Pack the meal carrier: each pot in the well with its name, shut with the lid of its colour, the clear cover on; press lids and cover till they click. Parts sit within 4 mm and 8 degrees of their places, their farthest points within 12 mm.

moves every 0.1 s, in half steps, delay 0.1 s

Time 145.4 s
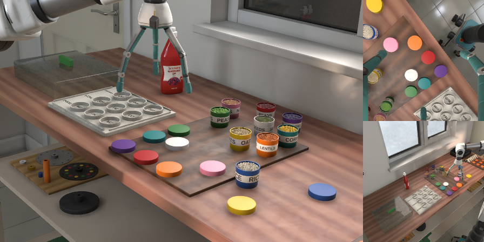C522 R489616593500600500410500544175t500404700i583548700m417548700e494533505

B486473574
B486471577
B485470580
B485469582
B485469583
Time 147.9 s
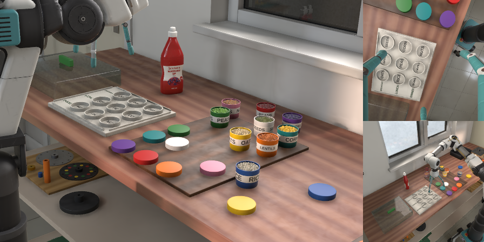C522 R447616651500600500411500455175t500404700i583548700m417548700e520533601

R537510498500504500500t500512500i490494500m510494500
R558518496500504500500t500512500i490494500m510494500
R570522498500504500500t500511500i491495500m509495500
R570522498500504500500t500511500i490495500m510495500e546594467
R561520497t500511500i491495500m509495500e534540459
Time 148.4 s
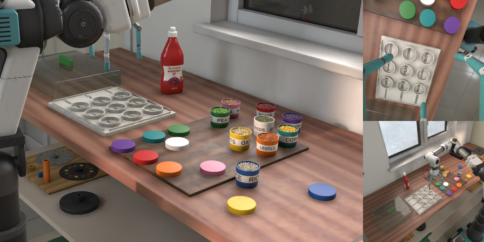C522 R459620651499600500409499458143t500422700i568539700m432539700e529549596

R558516496501504497500t500511500i491495500m509495500
R564516496501504497500t500511500i491494500m509494500
R573518496501506497500t500511500i491494500m509494500
R581520497t500511500i490494500m510494500
R581520499500506500500t500511500i490495500m510495500
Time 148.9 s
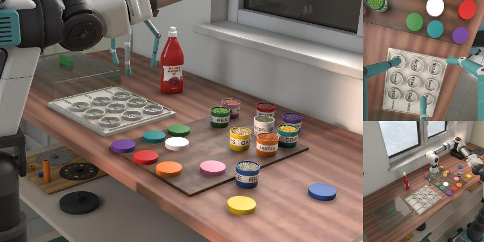C522 R476625651500600500408500461104t500443700i551529700m449529700e533542585

R581518499500506500500t500511500i490495500m510495500
R581518497t500502500i497498500m503498500
R581518497502504499500t500514498i482489498m518489498
R581518497502506499500t500503500i497498500m503498500
R581520497t500510499i489494499m511494499
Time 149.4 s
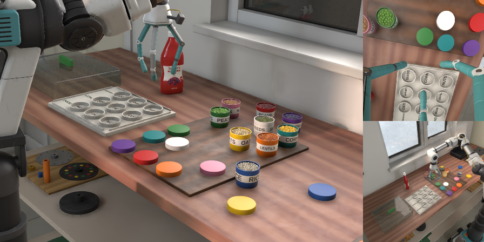C522 R492629652500600500407500464070t500457699i535520699m465520699e534535575

R579520498499506498500t500495501i506504501m494504501
R581520497
R579520498502506499500
R579520498m498501500
R579522498502506499500
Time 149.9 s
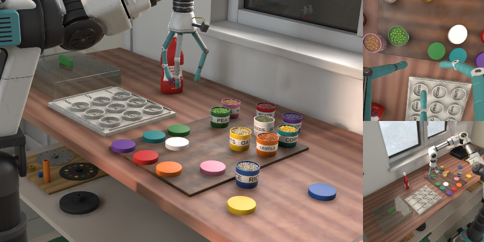C522 R510634652499600500405500468082t500453700i541524700m459524700e535533570

R579522498
R577526499499506498500
R576528497e509522500
R574534498500504500500
R570540498502504499500
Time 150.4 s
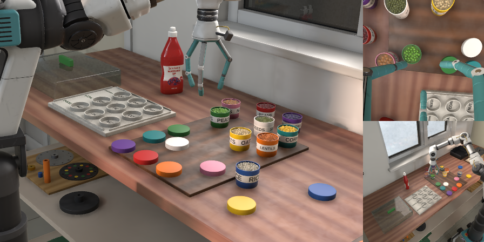C522 R527640652500600500404500471082t500453700i541524700m459524700e536535568

R561546497502506499500
R543550497
R526544499499504498500
R510528497
hold
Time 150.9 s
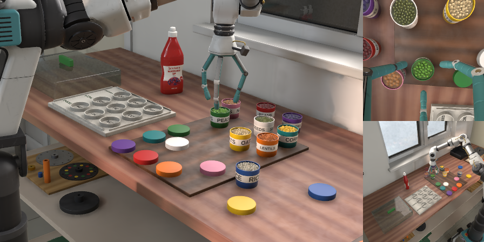C522 R537650652500600500403500474082t500453700i541524700m459524700e537539570

R498500496502502499500
hold
hold
hold
hold
hold
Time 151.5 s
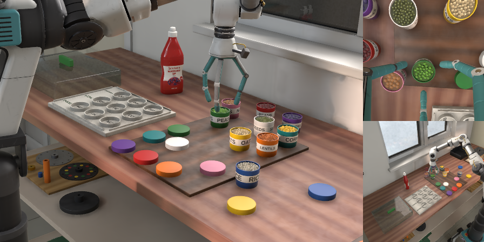C522 R537651652500600500403500475082t500453700i541524700m459524700e537539570

R496494497
hold
R495494498
R496496497
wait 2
R497522499t500503500i497498500m503498500
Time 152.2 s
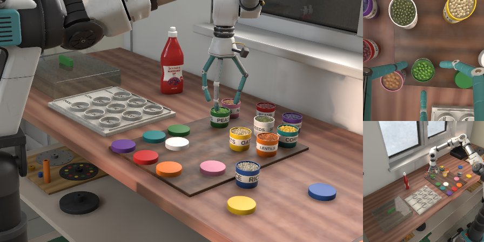C522 R536650652500600500403500475082t500453700i541524700m459524700e537538570

R498542501t500505500i496497500m504497500
R498548501t500505500i496497500m504497500
R497536499t500505500i495497500m505497500
R496518497t500505500i495498500m505498500
Rt500505500i495497500m505498500
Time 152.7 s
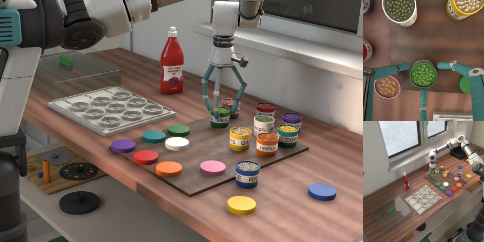C522 R536658652500600500403500475067t500460700i535520700m465520700e537541573

Rt500505500i495497500m505497500
Rt500506500i495497500m505497500
Rt500506500i495497500m505497500
R497494499t500501500i495497500m501499500
R489480501t500503499i496498499m504497499
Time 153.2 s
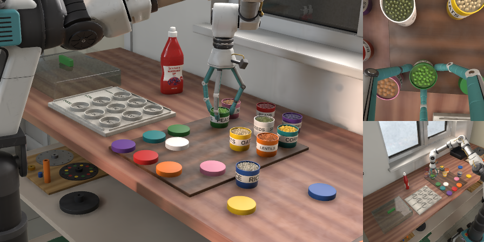C522 R536659652500600500403500475056t500466700i529517700m470518700e537541573

R478466506500498500500t500508498i491495497m510494497
R447458514t500513497i486492496m515491496
R416462523500496500500t500513497i486491496m516491496e499516521
R389474531500494500500i486491496
R376484537500492500500m515490496
